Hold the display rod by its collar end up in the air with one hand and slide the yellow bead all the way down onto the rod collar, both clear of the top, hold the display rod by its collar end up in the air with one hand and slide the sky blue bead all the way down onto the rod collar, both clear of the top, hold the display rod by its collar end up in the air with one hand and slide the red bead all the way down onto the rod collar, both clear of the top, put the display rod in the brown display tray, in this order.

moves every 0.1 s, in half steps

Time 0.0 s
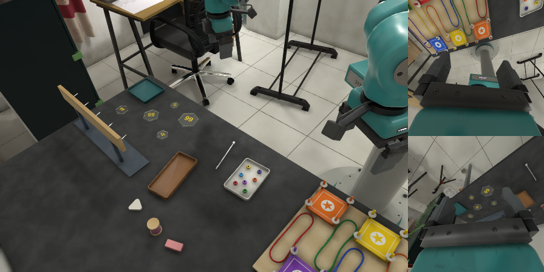C547 R503629464500600500529500404094 L565612339500600500470500595094

L500500500500500500497
L495502505500498500500
L488506515502496498491
L474514531502490496500
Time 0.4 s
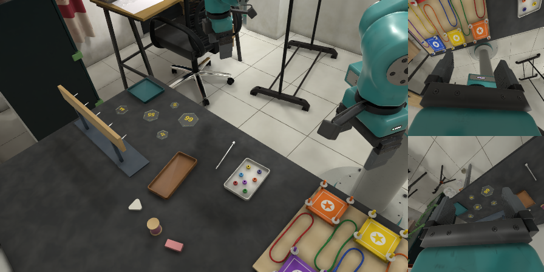C547 R503629464500600500529500404094 L563613341501600501468500595083

L460524547505486495490
L448532562505482493500
L441538569505478493489
L439542571507478493500
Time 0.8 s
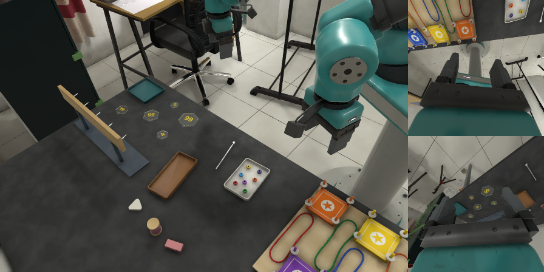C547 R503629464500600500529500404094 L552620355506600505454499589063

L439546569507480493490
L439550569507480493500
L439552569507478493491
L441552567507480495500
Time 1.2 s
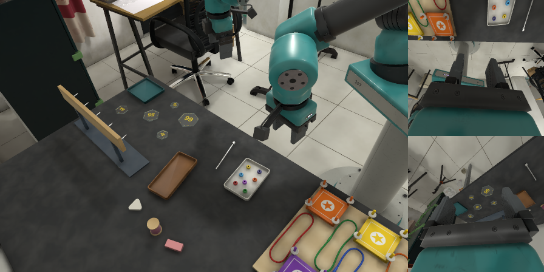C547 R503629464500600500529500404094 L538632370511599511440498580045

L444554566505480495491
L444558564505480495500
L444560564507482495494
L444562562507482495500
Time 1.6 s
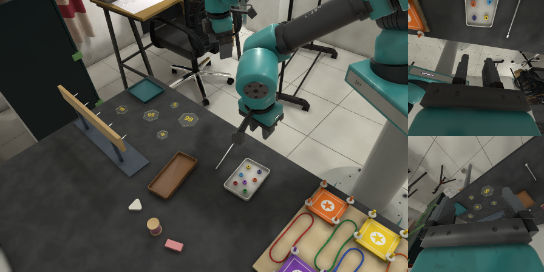C547 R503629464500600500529500404094 L526645384514598517429498570030

L446564560507480495500
L446566560505480493500
L446566558505482495500
L451566554505484495500
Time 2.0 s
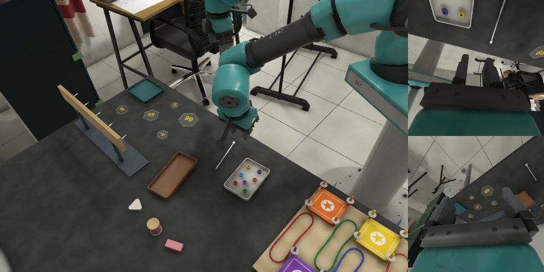C547 R503629464500600500529500404094 L514659398516596522420499560030

L456560549505484495500
L463550540504488497500
L477532523504492499500
L488516513
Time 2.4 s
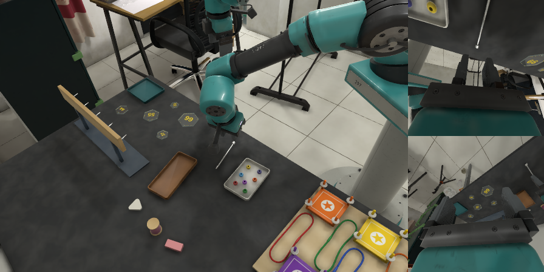C547 R503629464500600500529500404094 L507669405517595526415500553030

hold
hold
hold
hold
L502506502502500498500
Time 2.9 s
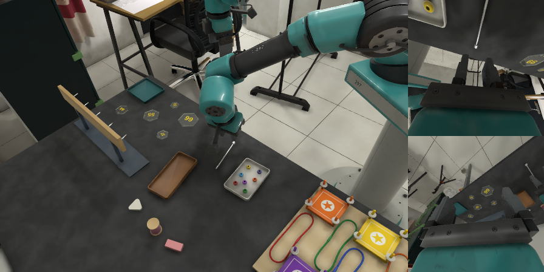C547 R503629464500600500529500404094 L507669405517595527415500553030

L505512509506500497496
L510520517511500493500
L515528524515500490500
L517538528520500488500
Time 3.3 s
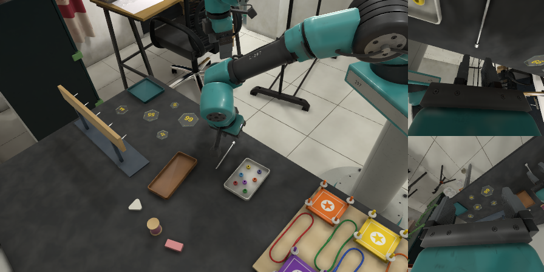C547 R503629464500600500529500404094 L509673409521592534415500553026

L517540526520500488500
L512538516513500492500
L503532506504500497497
L500524502
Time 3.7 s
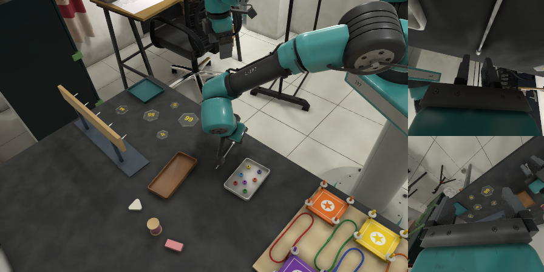C547 R503629464500600500529500404094 L512681413527587542415500553023

L500516500
L500508498
hold
hold
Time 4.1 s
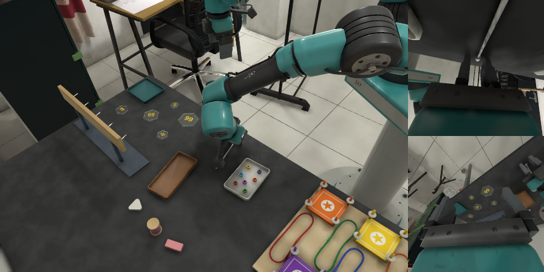C547 R503629464500600500529500404094 L512683412527587542415500553023

hold
L500500500500500500477
hold
hold
hold
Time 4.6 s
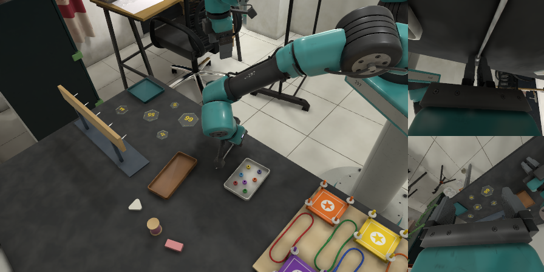C547 R503629464500600500529500404094 L512683412527587542415500553009

hold
hold
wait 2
L500488500
L502474500502502502500
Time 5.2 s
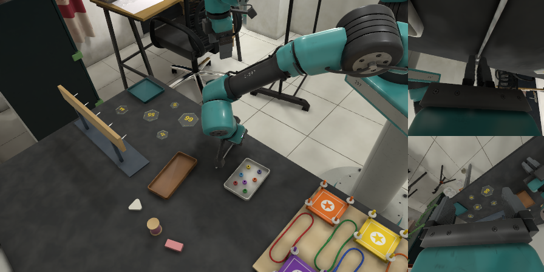C547 R503629464500600500529500404094 L512682412526587542415500553008

L505460493505508509500
L508454483508514515500
L511458475510520519500
L514468471511522524500
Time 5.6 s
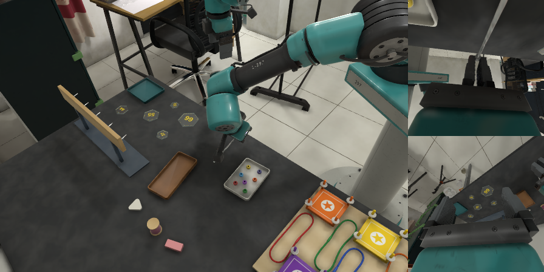C547 R503629464500600500529500404094 L514673409521587545423486562008

L514472471511522526500
L514474471511522526500
L514474471509522527500
L514476471509522527500
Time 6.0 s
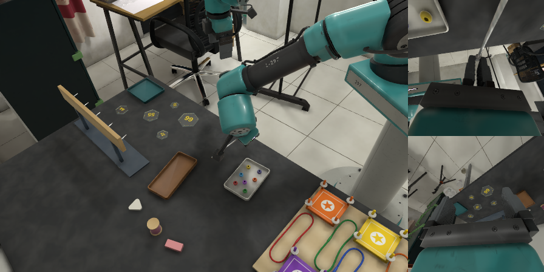C547 R503629464500600500529500404094 L517667402511586549440466572008

L514478471509522527500
R500500498500500500497 L514480471508522529500
R501504492500502498500 L511478473508520529500
R502508480499506494491 L510482471506520529500
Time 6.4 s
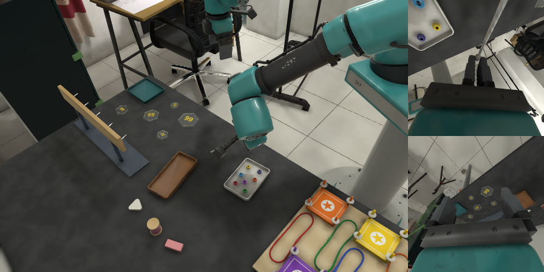C547 R503629463501600500528499404087 L520663396500584554461450578008

R507514463498514488500 L510484471506520531500
R509522447498520482491 L511484473506520531500
R510530437497522477500 L512484471506518531500
R511532429495524475490 L510486471504518531500
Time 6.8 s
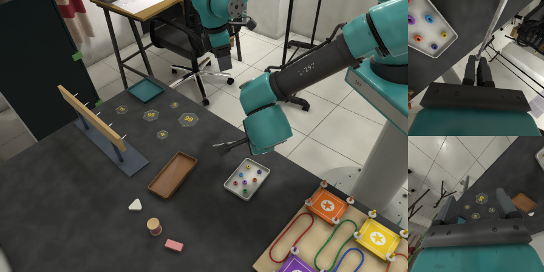C547 R505634450515599496513494401070 L522659390489580559486440579008

R511534427495524475500 L509488473502518531500
R511536427497526475490 L509488473502518531500
R511538429497526475500 L507488473502518532500
R509540427495526475490 L507490473502518532500
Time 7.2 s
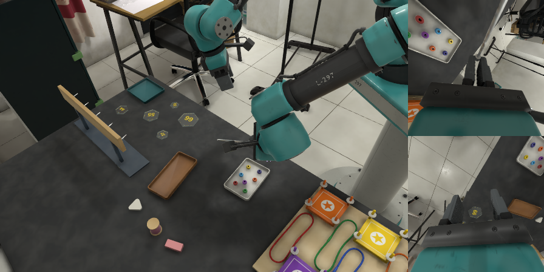C547 R507643434532594488492491401051 L524657384478575562512439578008

R509540429495524477500 L507492473502516532500
R509540429495524477489 L508492471500516534500
R509544427495526475500 L507492473498516534500
R509546429495526475491 L507492473498516534500
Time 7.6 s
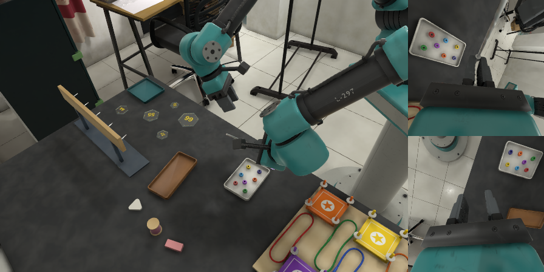C547 R509652418545586478471491405032 L526655378468568565537445575008

R509546429495526475500 L506494470498516534500
R507548426495526475500 L506496470496514534500
R507550426495526475500 L505496472494514533500
R507550428495524475500 L505496472494516533500
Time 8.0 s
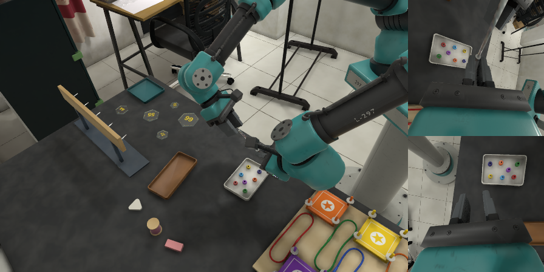C547 R510663402555576465452495413028 L527654372458561567557460572008

R506548436497524477500 L505496472494514533500
R505546442496522481500 L506496470494514533500
R505530460496514487500 L506496470492514533500
R503520476497508492500 L504498470490514533500
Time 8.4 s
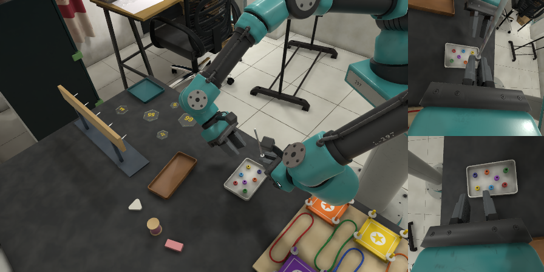C547 R511671391559568456440499420028 L528653365451553569573481566008

R501508490 L505500474490512531500
R500504496500502498500 L505500476493510527500
L502500482494508519500
L501500488497504512500
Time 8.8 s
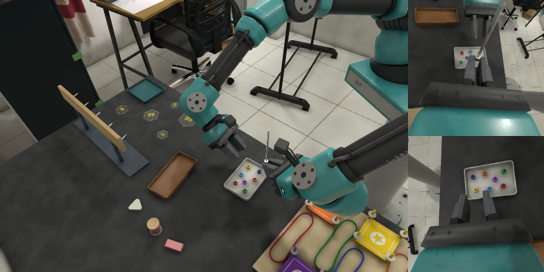C547 R512672390559567455439500421028 L529653361447548570579498561008

L500500496497502506500
hold
hold
hold
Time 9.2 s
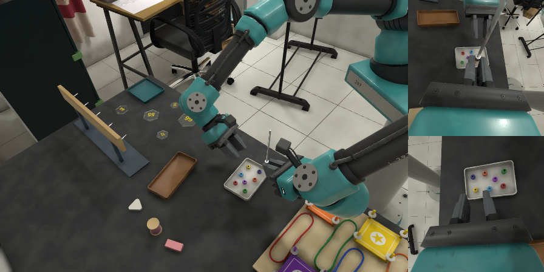C547 R512672390559567455439500421028 L529653360446548570579500561008

R509502495500500500492
R520506488
R535514478
R544520471
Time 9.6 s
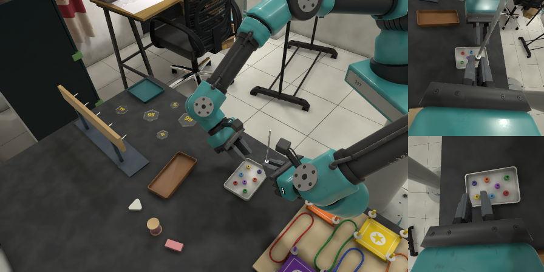C547 R517674386559567455439500421020 L529653360446548570579500561008

R535526478
R520528488
R509524495
R502516498
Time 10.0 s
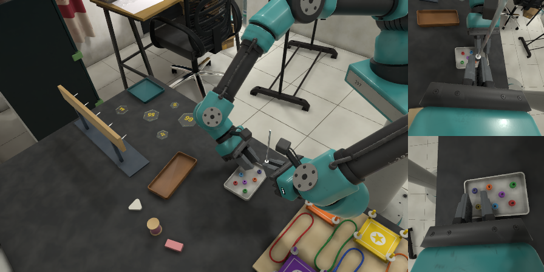C547 R521679384559567455439500421020 L529653360446548570579500561008

R498514500
R498512500
hold
hold
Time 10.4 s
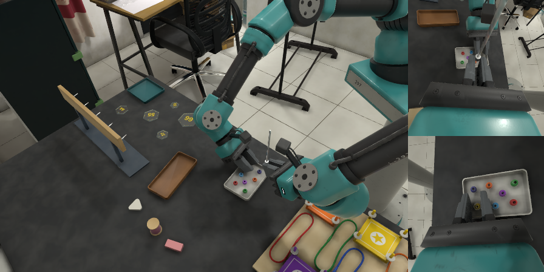C547 R521681384559567455439500421020 L529653360446548570579500561008

hold
R500500500500500500480
hold
hold
hold
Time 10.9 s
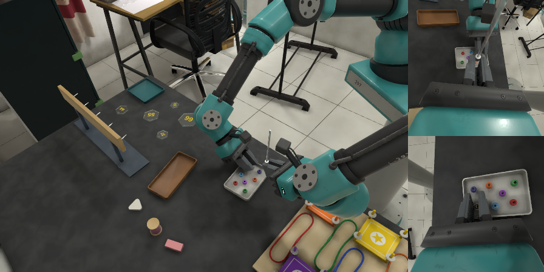C547 R521681384559567455439500421013 L529653360446548570579500561008

hold
hold
R500488500
R500472500
R501446494
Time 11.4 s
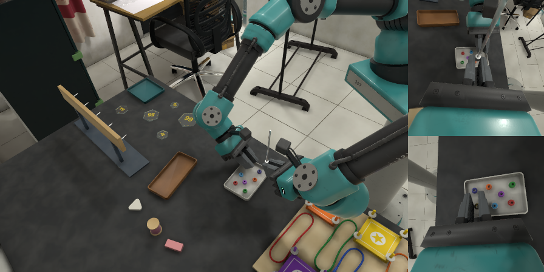C547 R521677384559567455439500421013 L529653360446548570579500561008

R502424486500502500500
R500408480500504500500
R499400476500504500500
R499398472500504500500
